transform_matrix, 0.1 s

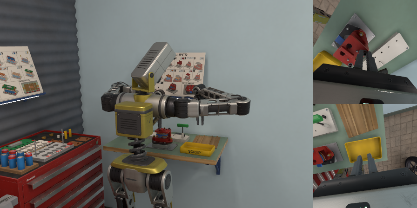R 322 -237 181, 14 0 -99, 5 -100 0, 17. L 364 50 124, 0 0 -100, 83 56 0, 11. Base. Camera -1371 -723 651, 89 41 -20, 41 -91 -1
right matrix: 0.989 0.045 0.139 0.322 0.045 -0.999 0.005 -0.237 0.139 0.001 -0.990 0.181; gripper: 0.017
left matrix: -0.563 0.826 0.002 0.364 0.826 0.563 0.002 0.050 0.000 0.003 -1.000 0.124; gripper: 0.011
base: 0.000 0.000 0.000

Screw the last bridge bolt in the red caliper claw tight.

left matrix: -0.101 0.995 0.003 0.364 0.995 0.101 0.001 0.050 0.000 0.003 -1.000 0.124; gripper: 0.000
